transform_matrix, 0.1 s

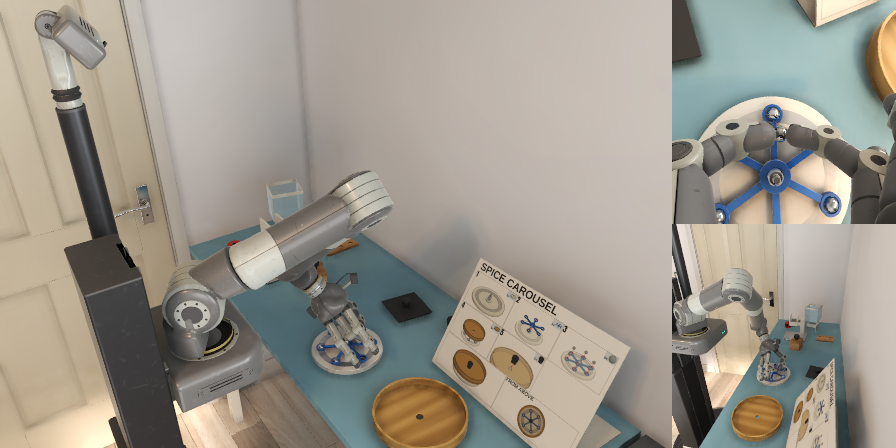R 487 45 61, 50 -40 -77, -53 -84 10, 8, tips 0 -20 158, 30 101 173, 0 12 161, -30 101 173. Camera -187 -1024 1073, 44 76 -47, 85 -52 -5
matrix: 0.687 -0.532 0.496 0.487 -0.359 -0.841 -0.404 0.045 0.632 0.100 -0.769 0.061; gripper: 0.008; thumb: 0.000 -0.020 0.158; index: 0.030 0.101 0.173; middle: 0.000 0.012 0.161; ring: -0.030 0.101 0.173

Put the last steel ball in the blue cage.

matrix: 0.666 -0.613 0.425 0.462 -0.438 -0.782 -0.442 0.009 0.604 0.108 -0.790 0.048; gripper: 0.000; thumb: 0.000 -0.016 0.156; index: 0.030 0.101 0.174; middle: 0.000 0.006 0.158
